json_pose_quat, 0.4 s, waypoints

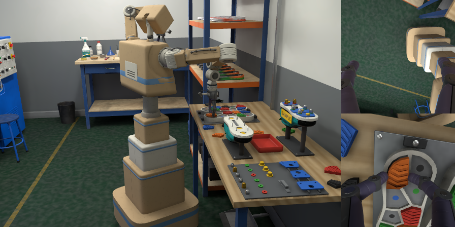R 267 -309 56, 0 0 -100, 33 94 0, 31, tips 0 -24 146, 0 23 146. L 286 372 384, 0 0 -100, 0 -100 0, 126, tips 0 75 146, 0 -74 147. Base. Camera -857 -1842 649, 46 84 -30, 87 -49 -2
{"right": {"position": [0.267, -0.309, 0.056], "rotation": [0.000, -0.167, -0.986, -0.001], "gripper": 0.031, "thumb": [0.000, -0.024, 0.146], "index": [0.000, 0.023, 0.146]}, "left": {"position": [0.286, 0.372, 0.384], "rotation": [0.000, 1.000, 0.000, -0.001], "gripper": 0.126, "thumb": [0.000, 0.075, 0.146], "index": [0.000, -0.074, 0.147]}, "base": [0.000, 0.000, 0.000]}

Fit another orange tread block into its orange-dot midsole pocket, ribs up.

{"right": {"position": [0.266, -0.309, 0.051], "rotation": [-0.005, -0.166, -0.986, -0.003], "gripper": 0.016, "thumb": [0.000, -0.016, 0.143], "index": [0.000, 0.011, 0.143]}}
